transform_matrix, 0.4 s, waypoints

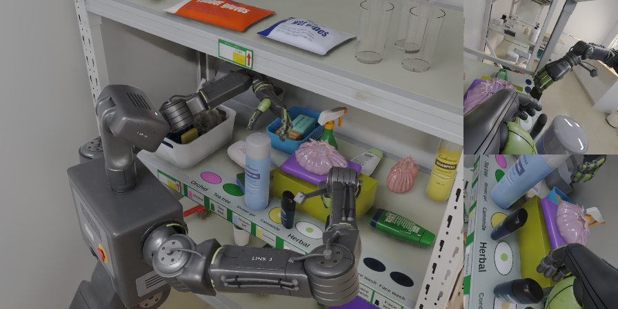R 519 -195 141, 24 -10 -96, 41 91 1, 53, tips 15 13 124, 21 81 125, 4 81 125, -12 81 122, -28 83 109. L 520 102 247, -75 -43 -51, -50 87 1, 85, tips 15 3 125, 21 -97 126, 4 -97 126, -13 -96 122, -28 -96 107. Base. Camera -286 -889 1065, 46 67 -58, 82 -57 -1
right matrix: -0.879 0.412 0.241 0.519 0.399 0.911 -0.104 -0.195 -0.263 0.005 -0.965 0.141; gripper: 0.053; thumb: 0.015 0.013 0.124; index: 0.021 0.081 0.125; middle: 0.004 0.081 0.125; ring: -0.012 0.081 0.122; little: -0.028 0.083 0.109
left matrix: -0.437 -0.500 -0.748 0.520 -0.258 0.866 -0.428 0.102 0.862 0.006 -0.508 0.247; gripper: 0.085; thumb: 0.015 0.003 0.125; index: 0.021 -0.097 0.126; middle: 0.004 -0.097 0.126; ring: -0.013 -0.096 0.122; little: -0.028 -0.096 0.107
base: 0.000 0.000 0.000

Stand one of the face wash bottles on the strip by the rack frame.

right matrix: -0.881 0.408 0.242 0.530 0.395 0.913 -0.102 -0.197 -0.263 0.005 -0.965 0.099; gripper: 0.045; thumb: 0.015 0.021 0.124; index: 0.021 0.077 0.125; middle: 0.004 0.079 0.125; ring: -0.012 0.079 0.122; little: -0.028 0.081 0.109
left matrix: -0.432 -0.495 -0.754 0.521 -0.264 0.869 -0.419 0.101 0.862 0.018 -0.506 0.245; index: 0.021 -0.097 0.125; middle: 0.004 -0.096 0.126; little: -0.028 -0.097 0.106
